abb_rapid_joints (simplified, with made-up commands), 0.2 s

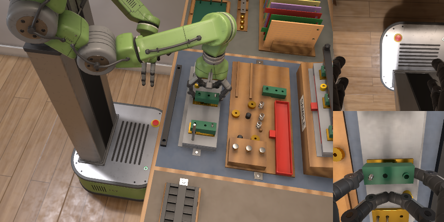R joints -17 -40 68 75 133 130 -31, 375 -111 877, 0 0 -100, -100 -1 0, 67, tips 18 -41 146, 18 42 147, -18 5 139, -18 -6 139. L joints -22 -49 25 75 164 59 -84, 126 179 603, 0 0 -100, 0 -100 0, 126, tips 18 74 147, 18 -74 147, -18 -74 147, -18 74 147. Torso joints 768. Base. Camera 357 -750 1692, -10 55 -83, 99 17 -1
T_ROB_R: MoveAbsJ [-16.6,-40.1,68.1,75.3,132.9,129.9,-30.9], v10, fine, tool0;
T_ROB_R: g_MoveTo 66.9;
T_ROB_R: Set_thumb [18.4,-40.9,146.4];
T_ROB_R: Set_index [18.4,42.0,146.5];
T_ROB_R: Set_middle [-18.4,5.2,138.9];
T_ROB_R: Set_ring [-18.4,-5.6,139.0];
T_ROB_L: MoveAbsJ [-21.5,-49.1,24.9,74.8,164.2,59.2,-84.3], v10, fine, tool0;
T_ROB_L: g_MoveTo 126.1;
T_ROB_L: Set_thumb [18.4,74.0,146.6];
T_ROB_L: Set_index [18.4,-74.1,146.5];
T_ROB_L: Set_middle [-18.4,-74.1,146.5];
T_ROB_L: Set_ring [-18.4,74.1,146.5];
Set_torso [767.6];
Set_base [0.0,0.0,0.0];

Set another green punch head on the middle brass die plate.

T_ROB_R: MoveAbsJ [-16.6,-40.1,67.7,75.4,133.2,129.4,-30.6], v20, fine, tool0;
T_ROB_R: g_MoveTo 52.5;
T_ROB_R: Set_thumb [18.4,-12.7,139.4];
T_ROB_R: Set_index [18.4,1.9,134.6];
T_ROB_R: Set_middle [-18.4,-4.8,133.8];
T_ROB_R: Set_ring [-18.4,4.4,133.9];
Set_base [-0.1,0.0,0.0];
